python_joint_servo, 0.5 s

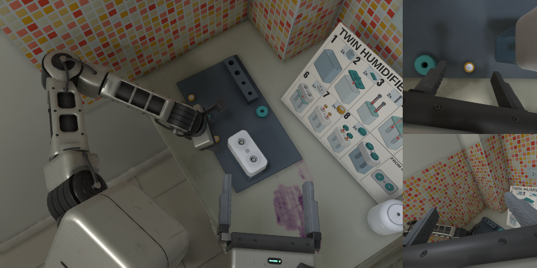R joints 80 12 -33 122 -118 71 41, 363 80 544, 40 91 -10, 89 -41 -17, 110. L joints 34 86 -60 124 -123 55 42, 373 352 55, 36 -3 -93, -8 -100 0, 74. Torso joints 471. Base. Camera 258 -7 1108, 8 34 -94, 93 -36 -5
right.servo_j([1.389, 0.210, -0.577, 2.124, -2.065, 1.246, 0.708])
right.gripper.move(0.110)
left.servo_j([0.598, 1.503, -1.046, 2.169, -2.141, 0.952, 0.737])
left.gripper.move(0.074)
torso.move(0.471)
base.move(0.000, 0.000, 0.000)

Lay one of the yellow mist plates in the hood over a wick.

right.servo_j([1.388, 0.210, -0.577, 2.124, -2.065, 1.245, 0.707])
left.servo_j([0.587, 1.469, -1.054, 2.133, -2.166, 0.946, 0.739])
left.gripper.move(0.034)
